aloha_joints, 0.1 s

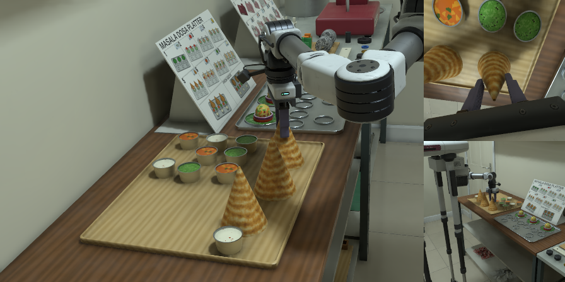R joints -79 83 92 139 96 93 -83, 553 49 96, 1 0 -100, 38 -92 1, 42. Torso joints 644. Base. Camera 267 1252 631, 33 -85 -41, -94 -32 -10
[-1.381, 1.455, 1.613, 2.433, 1.684, 1.624, -1.442, 0.39, 0.644, 0.000, 0.000, 0.000]

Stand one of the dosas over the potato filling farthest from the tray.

[-1.383, 1.455, 1.613, 2.434, 1.683, 1.624, -1.442, 0.36, 0.644, 0.000, 0.000, 0.000]
